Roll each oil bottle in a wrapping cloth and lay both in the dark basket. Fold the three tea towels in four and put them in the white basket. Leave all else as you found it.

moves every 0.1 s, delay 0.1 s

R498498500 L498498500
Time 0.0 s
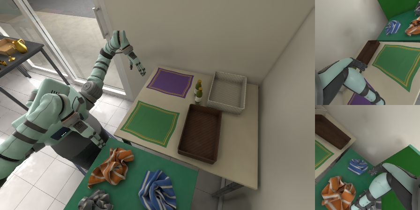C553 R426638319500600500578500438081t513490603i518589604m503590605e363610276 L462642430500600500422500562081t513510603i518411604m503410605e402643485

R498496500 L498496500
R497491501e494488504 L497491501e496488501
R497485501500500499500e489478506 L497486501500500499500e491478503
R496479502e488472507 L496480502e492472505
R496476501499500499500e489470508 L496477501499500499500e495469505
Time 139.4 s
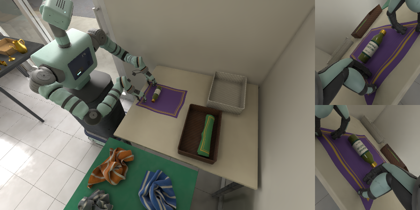C553 R460704423502600499597498475019t512521605i517553606m503554605e401662363 L477704462502600499414502552021t512479604i518447605m503444605e419683535

Rt500506500i500493500m500495500 L501500499t500495500i500505500m500504500
R501501498t500507500i500493500m500495500 L501500499i500505500m500504500
R501501498t501507500i500493499m500495500 L501500499t500495500i500505500m500504500
R501501499t500507500i500493498m500494500 L501500498t500495500i500506500m500505500
R501501499t500508499m500494500 L501500498t500495500i500506499m500505500
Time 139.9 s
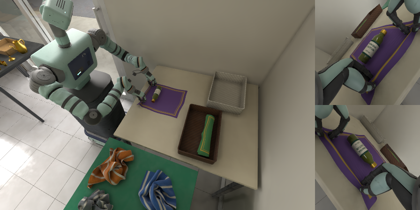C553 R461704423502600499597497475004t512528605i518544606m503547606e402662363 L478704462502600499414502552009t512474604i518454606m503450605e419683534

R501501499t500508499m500494499 L501500499t501495500i500507498m500505500
Rt501505499i500499500m500497499 Lt501494500m500505500
Rt502520492i499489495m501493496 Lt501494500m500505500
Rt504534483i497480489m502488493 Lt500493500m500505500
Rt507542474i497474484m502485491 L500501500t500496499i499500500m500502500
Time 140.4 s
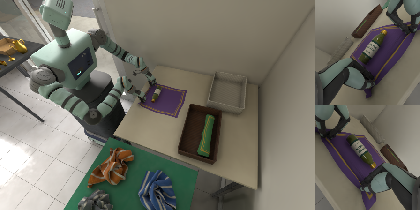C553 R461704423503600499597497475000t512531606i517540605m503543606e402661363 L478704461502600498414503552000t512469605i519459605m503457605e420683534

Lt502481493i498510496m501505497
Rm502489493 Lt504468483i496520489m501510494
Lt506460474i496527483m501513491
Lt506461475i495526484m501514492
hold
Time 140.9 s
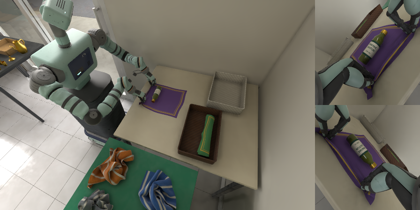C553 R462704423503600499597497475000t512534605i518539604m504539604e402661363 L479704461502600498414503552000t511465605i519460605m505459605e420683534

hold
R500497499 L500496500501500500500
R501493499 L501492500
R501490499 L502490500
R501489499 L501489499
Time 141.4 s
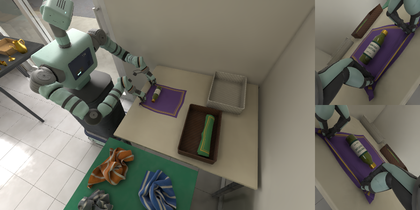C553 R462703423502600499597497475000t513534605i518539604m504539604e402661363 L479703461502600499414502552000t511465604i518460605m503460605e421683533

R502488498500500501500 L502488499500500500500
R503488498501500502500 L504488498501500501500
R505489497501500502500 L505489497502500502500
R506489497501500503500 L506488496502500503500
R507489497 L507489496
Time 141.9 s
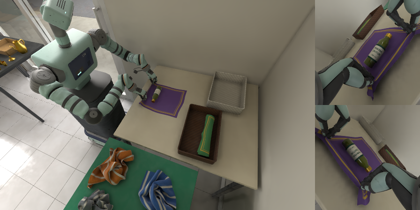C553 R464698422500600500597500475000t512534605i518539604m504539604e404658363 L481698461500600500414500551000t511465604i518460605m503460605e426681531

R508490496500500502500 L507490496501500502500
R508491496500500503500 L508491496502500503500
R508492496501500504500 L509492496502500503500
R510492495501500503500 L510493495502500503500
R511493494501500503500 L511493495502500503500
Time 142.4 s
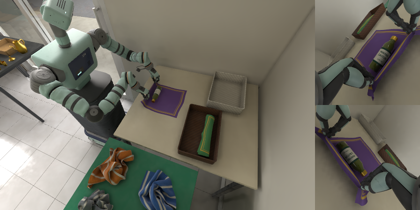C553 R469693420494600501597506475000t513534605i518539605m504539604e407654363 L486693459495600503414494551000t511465604i518460605m503460605e433678527

R511495494501500503500 L511494494502500503500
R511495495501500503500 L510495494502500503500
R510497495501500504500 L511497495502500503500
R510498494501500504500 L511498495502500503500
R511499494501500503500 L511499494502500503500
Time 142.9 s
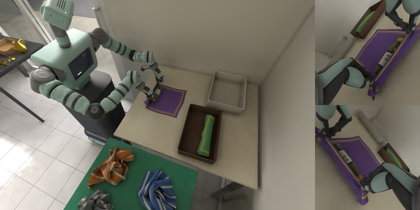C553 R475691417487599503596513475000t512534605i518539605m504539604e409651365 L493692456488599507415486551000t511465604i518460605m503460605e441674521

R511500495501500503500 L511499494502500503500m502514491
R511500495501500503500 L511499495502500503500
R511500495501500503500 L510500495502500503500
R510501495501500503500 L510501495502500502500
R510502495501500503500 L510502495501500502500
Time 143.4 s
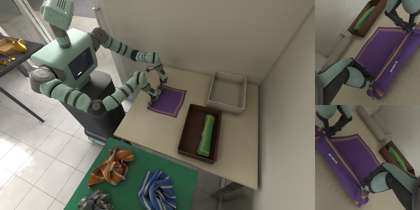C553 R482692414480598505595520475000t512534605i518539605m504539604e412648368 L499692453482598511416479550000t511464604i518460605m503460605e446671515

R510504495501500502500 L510503495501500502500
R509505495500500502500 L509505495502500502500
R508504495500500502500 L508505496502500502500
R506504496501500502500 L507504497501500502500
R504505497501500502500 L505503497501500502500
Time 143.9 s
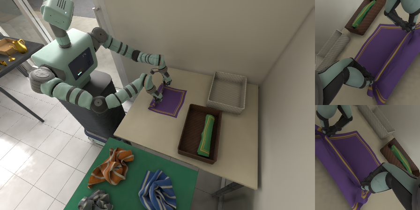C553 R488695412475597506593526475000t512534605i518539605m504539604e414646373 L505695451477596514417473550000t511464604i518460605m503460605e449668510

R504504497 L503504497
R503503498500500501500 L503504498501500501500
R502503498500500502500 L503503499
R501504498 L502503499501500501500
R500503499500500501500 L500503499
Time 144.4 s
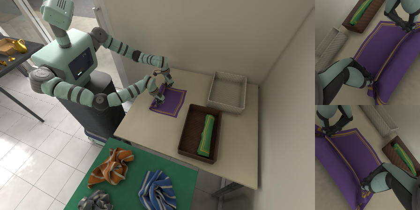C553 R491698411471595507592530476000t512534605i518539605m504539604e415646377 L508698450474595516418470549000t511464604i518460605m503460606e451667507

R499501499 L499501499
hold
hold
hold
hold
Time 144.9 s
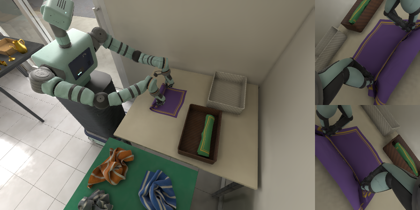C553 R491699411470595507592531476000t512534605i518539605m504539604e416646378 L508700449474595516418469549000t511464604i518460605m503460606e451667506

hold
R497498499 L498498500
hold
hold
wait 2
R500499499t506539475 L500498499t507463476
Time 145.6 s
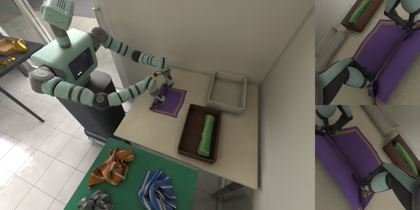C553 R491699410470595507592531476000t513534605i518539605m504539604e416646378 L508699449474595516418469549000t511464604i518460605m503460606e451667506

R501499499501500500500t504530483i497485491m500495496 L501498498t505472484i497517490m501507494
R501498499t501507495i500502499m500510500 L501498498500500501500t503495496i499496500m500492499
R501498498t501484500i500518501m499523503 L501498498t501515500i500482501m501483500
Rt502476503i500520502m500516502 L501498498t502520501i500481501m501485500
R500497499t502480503i500516501m501513501 Lt502521501i499481499m501485500
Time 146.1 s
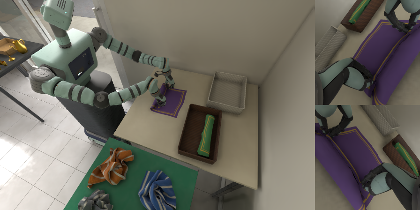C553 R492699410470595508592531476005t512532603i519548605m503552605e416645379 L509700449473595516419468549007t512469603i518450606m503448605e451666505

R501497499i499509500 L500497499t501510500i500491499m500493500
R501498499 L501497498t500503500i500498499
R501498499m500502500 L502497498t500499500i500501500
R500497498 L501497499
R500495498500500498500 L501495499499499498500
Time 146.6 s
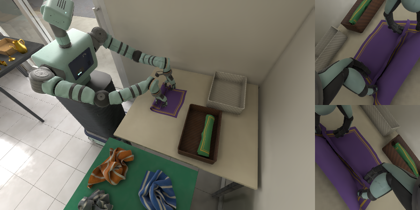C553 R494699410470595508592531476031t513518605i518561605m504561605e417644380 L510699448473595516419468549032t513483604i518439605m503439605e452665504

R500493498499500496500 L501492499498499496500
R499490498499500495500 L501488499498500496500
R499487497499500495500 L501486499498500496500
R498485496499500496500 L500485499498500496500
R497484496499500496500 L499486499498500496500
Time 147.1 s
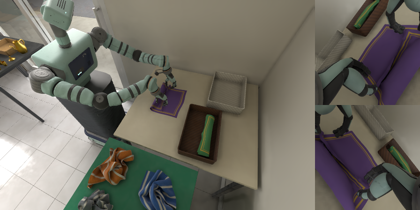C553 R494695408477597506594524475031t513517605i517561605m503561605e416644377 L512695447479597512417475549031t513482604i518439605m503439605e452665505

R495485495499500494500e497497484 L497488500497499494500
R492485493498499493500e495499479 L495489500496499492500
R488484490498499493500 L491489499495499491500
R484484486499499493500 L488490499495498491500
R480483483499498493500 L485489498495498491500
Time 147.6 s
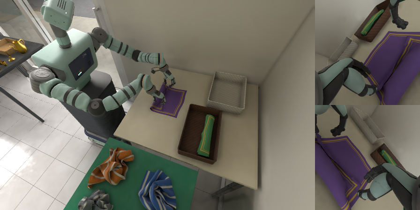C553 R491687404489599503596511476031t513517605i517561605m503561605e413644366 L510689447492600505413491549031t513482604i518439605m503439605e450668510

R476483481499498493500 L482490498495498491500
R472482478498499493500 L479490498495498491500
R469481476498499493500 L477491498496498491500
R466480473499498493500 L475492497496498491500e482515505
R464480471499498494500 L473492497495498491500
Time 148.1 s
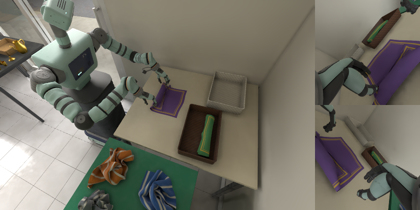C553 R477678393504600500598496479031t513517605i517561605m503561605e401646347 L500684446510599496412511546031t513482604i518439605m503439605e443674516

R461480469498499494500 L471492497495498491500
R462481471498499494500 L471494497496499492500
R476487482499499496500 L481496498498499495500
R491495494
hold
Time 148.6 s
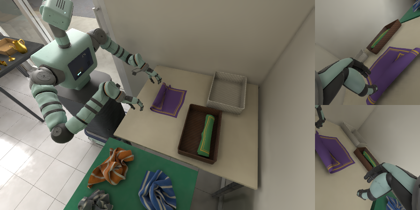C553 R461669380515599498597485481031t513517605i517561605m503561605e383643330 L488681444524597489413526542031t513482604i518439605m503439605e433682519

hold
R500498500
hold
Lt503498501i500497501
Lt523488499i501483500m500489503
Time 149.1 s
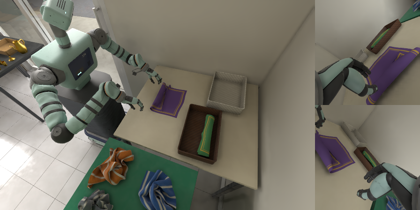C553 R461670380514599498597486481031t513517605i517561605m503561605e383643330 L488682444523597489413525542031t513482604i518439605m503439605e433682519

Lt540470488i503460492m500467502
Lt540454474i504452482m500451493
L499498501t519447463i503463480m500450482
Lt497456467i502481486
Lt487473479i501492493
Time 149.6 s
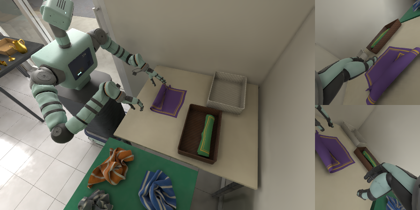C553 R461670380514599498597486481031t513517605i517561605m503561605e383643330 L488682444523597489413525542033t561432576i521388589m503384597e433682519

Li501494495m501492492
Lt493496499i501496496m501494494
Lt527517496
Lt530519495m500498498
Lt529520493i500497496
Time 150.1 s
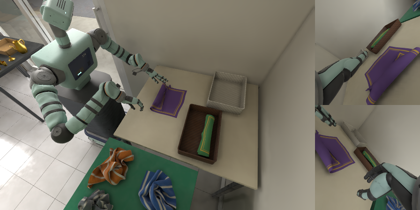C553 R461670380514599498597486481031t513517605i517561605m503561605e383643330 L488682445523597489413525542031t561420562i522381584m504371586e433682519

Lt523523490
Lt519524490
Lt516525490
Lt512524490
Lt509523490
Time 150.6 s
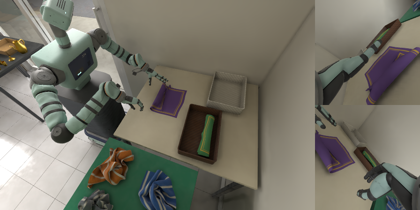C553 R461670380514599498597486481031t513517605i517561605m503561605e383643330 L488682444523597489413525542066t594454548i522380582m504371586e433682519

Lt507523489
Lt504523489
Lt502523488
Lt500522489
hold
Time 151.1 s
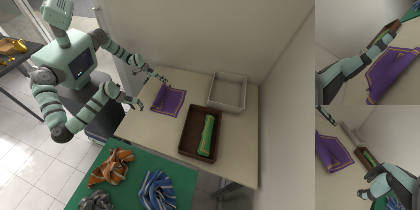C553 R461670380514599498597486481031t513517605i517561605m503561605e383643330 L488682444523597489413525542081t603488532i522380582m504371586e433682519

L497507499498500499500t499508496
L493522496495499497500
L490531494494498495500
L490532494493498494500
L491529495493498495500
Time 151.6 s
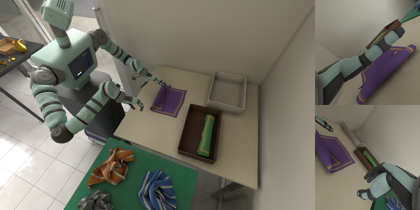C553 R461670380514599498597486481031t513517605i517561605m503561605e383643330 L486692442528594483414533538081t602499527i522380582m504371586e426685522

L492526496493498495500e482506507
L494522497493498494500
L496518499493498494500
L497514500495498496500i500499498
L498511500
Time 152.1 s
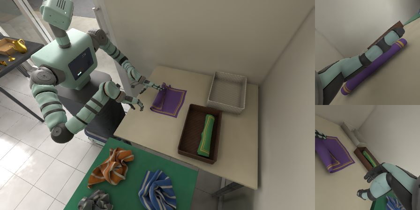C553 R461670380514599498597486481031t513517605i517561605m503561605e383643330 L483705440538588473416545530081t602499527i522380582m504371586e415689526

L499509500499500500500
L499508500
L499506501
L499503501
L500502500
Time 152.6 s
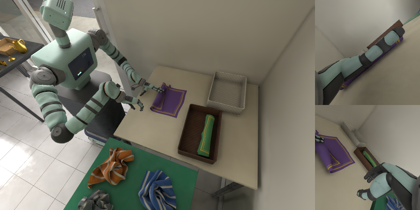C553 R461670380514599498597486481031t513517605i517561605m503561605e383643330 L483710440539588471416546529081t602499527i522380582m504371586e412690526

L502502499i501495492
L504502499i501495492
L506502498
L508501497i500500499
L509501496i500502502
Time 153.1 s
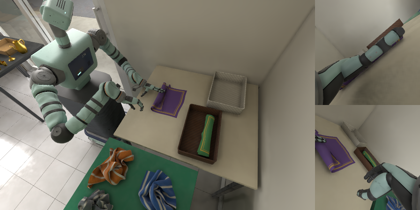C553 R461670380514599498597486481031t513517605i517561605m503561605e383643330 L485711439539588471416547529081t602499527i523376576m504370584e413690525

L511500495m500503503
L512501495i499501501m500502502e514496494
L513501495i499499498m500500501
L514501495i500497495
L514501494i501496493
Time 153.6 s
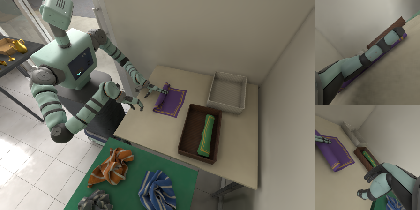C553 R461670380514599498597486481031t513517605i517561605m503561605e383643330 L492712436539587471416547529081t602499527i522376578m504370585e418689522

L514502494i501498497
L513501495i500501502m500502502
L512501496i500503504m499500500
L512502496i500503504m499498497
L511502495i500503503m499495493
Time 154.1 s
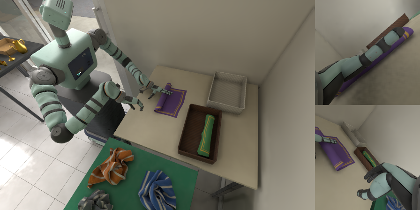C553 R461670380514599498597486481031t513517605i517561605m503561605e383643330 L499712433539587471417547529081t602499527i523377579m504368582e424687517

L510501496m499496493
L509501496m499497494
L509501496m500500499
L510501496m501503504
L510501496m501504506
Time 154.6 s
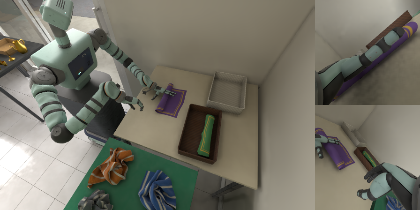C553 R461670380514599498597486481031t513517605i517561605m503561605e383643330 L505712431539588472416547529081t602499527i522380581m503365578e428686514

L509501496m501503504
L509500496m501500500e510495495
L509500496
L507500497m500499499
Lm499500500
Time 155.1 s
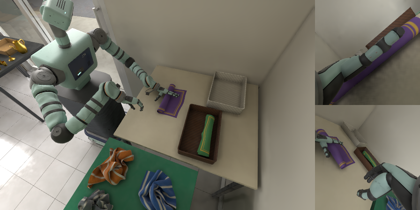C553 R461670380514599498597486481031t513517605i517561605m503561605e383643330 L510712428539588472416546529081t602499527i522380581m505369584e432684511

Lm499501501
Lm499502502
hold
L500499501
L500496501
L498492501
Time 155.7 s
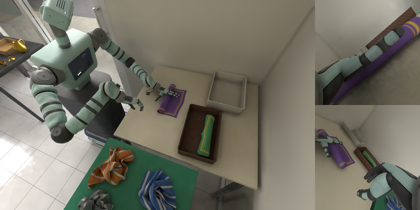C553 R461670380514599498597486481031t513517605i517561605m503561605e383643330 L510712429539588472416546529081t602499527i522380581m503371586e433683510

L494487502
L490488504
L488492505
L486495506
L483496508
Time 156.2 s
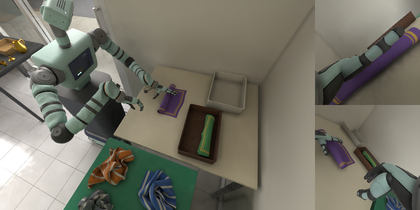C553 R461670380514599498597486481031t513517605i517561605m503561605e383643330 L506708430539588471416546529081t602499527i522380581m503371586e431684513

L480497509
L476498510e487505513
L480498508
hold
L498499501
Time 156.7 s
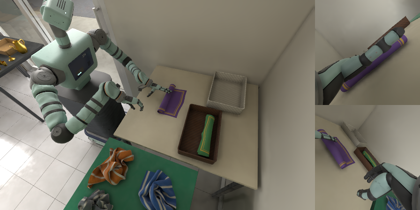C553 R461670380514599498597486481031t513517605i517561605m503561605e383643330 L496707435539588471416546529081t602499527i522380581m503371586e424687519

L499499500
hold
L499500500
L499503500
L499505500
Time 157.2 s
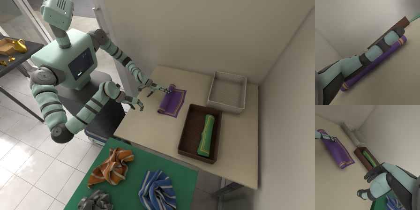C553 R461670380514599498597486481031t513517605i517561605m503561605e383643330 L496708434539588471416546529081t602499527i522380581m503371586e424687519

L500505501
L499503500
L499502500
L500502500
L501502500
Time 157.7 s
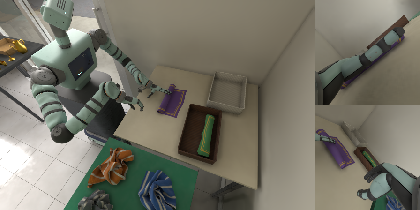C553 R461670380514599498597486481031t513517605i517561605m503561605e383643330 L496710434539588471416546529081t602499527i523379581m503371585e423687519

L503501499
L506501498
L508501497
L510501496
L512501496
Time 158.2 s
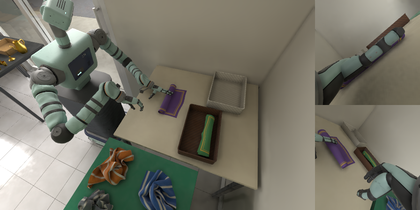C553 R461670380514599498597486481031t513517605i517561605m503561605e383643330 L499711433539588471416547529081t602499527i523379580m504369584e425687517

L513501495
L513500495
L514500495
L514500494
L514500494e513492491
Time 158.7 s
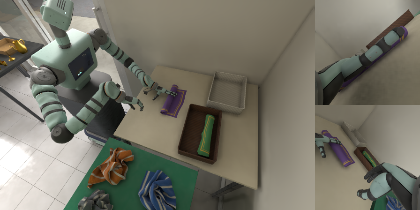C553 R461670380514599498597486481031t513517605i517561605m503561605e383643330 L507712430539588471416547529081t602499527i523379581m504370584e430685513

L513500494
L512500495
L511500496
L511500496
L510500496
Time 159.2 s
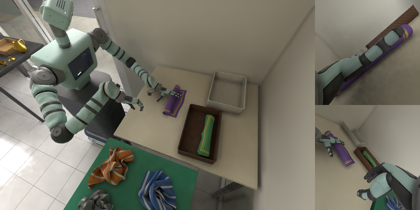C553 R461670380514599498597486481031t513517605i517561605m503561605e383643330 L514712427539588472416547529081t602499527i523379581m503370584e435682508

L510500496
L510501496
L510501496
L510500496
L510501496
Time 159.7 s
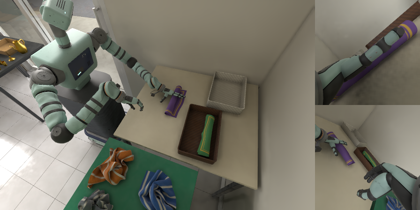C553 R461670380514599498597486481031t513517605i517561605m503561605e383643330 L520712425539588472416547529081t602499527i523379581m503371585e439679504

L509500496
L509500496
L507500497
hold
hold
